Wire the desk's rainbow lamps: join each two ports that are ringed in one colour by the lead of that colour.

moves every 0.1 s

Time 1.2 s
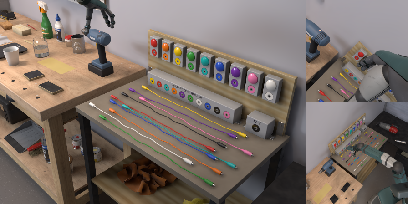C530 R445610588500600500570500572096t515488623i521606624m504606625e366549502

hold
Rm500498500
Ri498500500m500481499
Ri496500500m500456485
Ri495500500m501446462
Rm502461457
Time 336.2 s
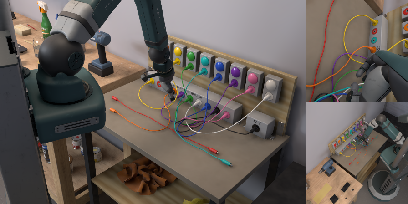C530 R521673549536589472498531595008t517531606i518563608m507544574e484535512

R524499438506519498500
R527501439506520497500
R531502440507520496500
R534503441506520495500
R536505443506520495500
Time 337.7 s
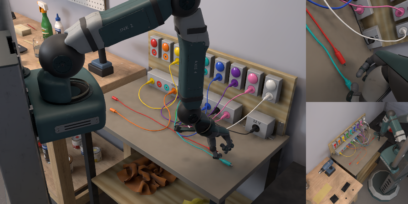C530 R562690484529591469573500569008t517531606i518563608m507544574e519552476

hold
R500500500500500500500
hold
hold
R500507500
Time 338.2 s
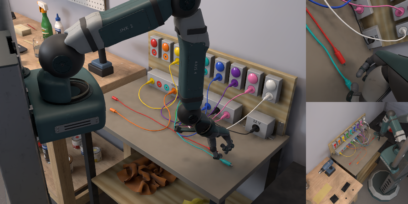C530 R562690484529591469573500568008t517531606i518563608m507544574e519553476

R500514501
R500518501
R500516501
R499509500
R499503500
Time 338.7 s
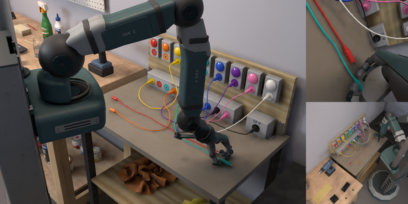C530 R562697484529591469573500569007t517531606i518563607m507544574e521559477

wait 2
Rt500504500i500496501
hold
Rt500504500i500496500
Ri500495500
Rt500502500
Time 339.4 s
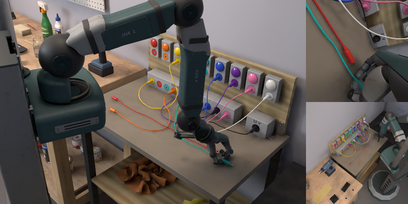C530 R562697485529591469573500569001t517535606i518559607m507544574e521559477

Rt500497500i500496501
Ri500496501
Ri500496500
Rt500499500i500498500
Rt501504499i501498499m500500499
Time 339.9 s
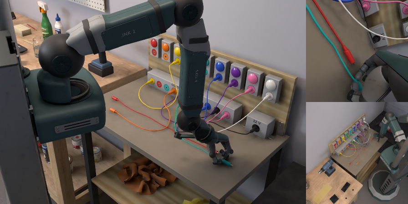C530 R562696485529591469573500569001t517533606i519554607m507544574e521559477

Rt501508497i501495497m500500497
Rt501510495i501492495
R499497499m500500497
R498489498t501509497i502491496m500500497
R498482497t501507498i502493497m500500497
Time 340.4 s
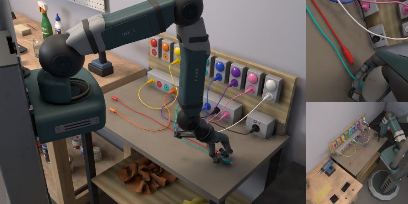C530 R561695484529591469573500569000t518537605i519553607m507544570e521558476

R497481497t500504499i501495498m500500497
R498485498m500500497
Rm500500497
R500498499m500500497
Rm500500497
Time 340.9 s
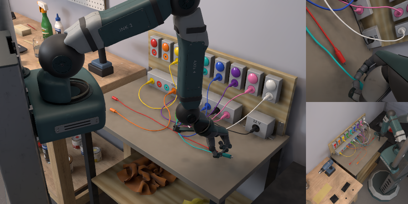C530 R560689484529591469573500568000t517536606i519553608m507544565e519552476

hold
R502491502497497501500
R505476506493492503500
R506461512489486505500t501505498m500501500
R505451518486481506500
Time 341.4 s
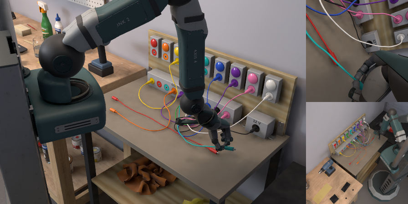C530 R562680486529589464565509575000t517536606i519553608m507544563e514543476

R495454528487479507500
R479468539490479507500t501506498i501494497
R466485546493481507500t501505498i501495497
R459496548496484506500t501506497i501494496
R457501548497485506500t501507497i501492496
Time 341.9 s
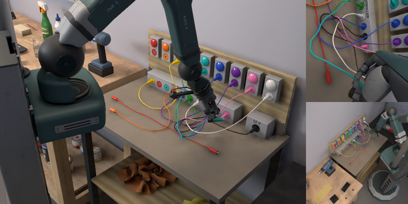C530 R551666504533586461534528590000t517537606i519553608m507545563e500529485

R456502549497485506500t501508496i502492495
R456503550497485506500t501509496i502491495
R455504551497486506500t502510495i502490493
R457504551497486506500
R458504552497486505500t502510495
